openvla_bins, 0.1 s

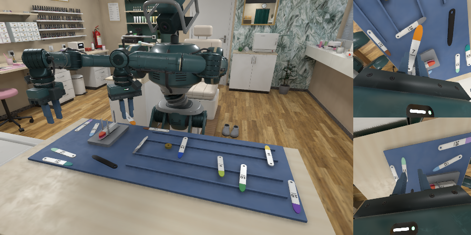R -443 1 729, 1 90 44, 24 -43 87, 30. L -186 -11 761, 1 90 43, -86 23 -46, 17. Base. Camera 442, 0 -90 -43

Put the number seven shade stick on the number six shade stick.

124 129 126 128 137 131 69 112 124 136 128 160 143 0 128 128 128
